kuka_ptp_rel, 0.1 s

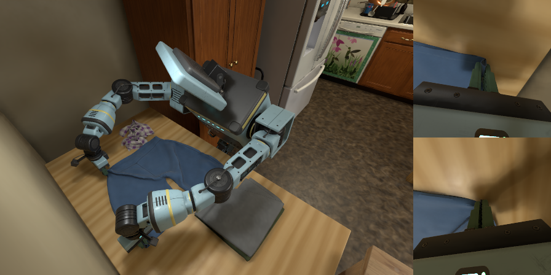R joints -42 142 60 74 107 -74 29, 623 -312 827, 1 -1 -100, 3 -100 1, 3. L joints 119 3 -86 35 -94 89 -57, 688 106 816, 0 -1 -100, 100 3 -1, 6. Torso joints 319. Base. Camera 723 490 1644, -52 -50 -69, -68 74 -2

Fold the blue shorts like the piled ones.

R: GRIP(4.6)
L: GRIP(5.3)
